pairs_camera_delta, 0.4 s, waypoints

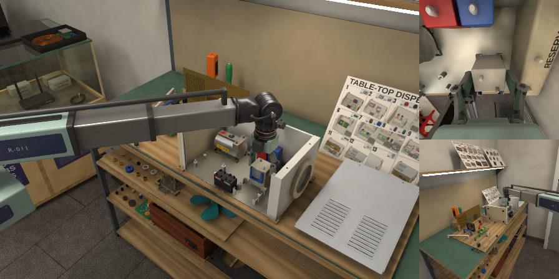R 172 90 1114, 2 80 60, 77 37 -52, 66. Base. Camera 829, -2 -80 -60

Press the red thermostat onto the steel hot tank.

position x=-12 y=-49 z=-24 rotation rx=+0.2 ry=+1.2 rz=+0.5 | base forward=+0 left=+0 turn_left=+0.0
